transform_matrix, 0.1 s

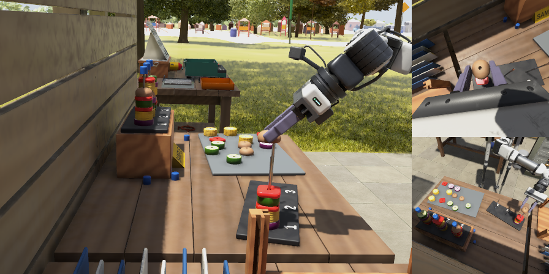R 957 71 200, 60 -37 -71, -51 -86 1, 40. Base. Camera 1359 780 403, -34 -90 -26, -94 34 3
matrix: 0.611 -0.513 0.602 0.957 -0.359 -0.858 -0.367 0.071 0.705 0.009 -0.709 0.200; gripper: 0.040
base: 0.000 0.000 0.000

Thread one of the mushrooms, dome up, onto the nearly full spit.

matrix: 0.610 -0.512 0.604 0.958 -0.359 -0.859 -0.366 0.087 0.707 0.006 -0.708 0.193; gripper: 0.039
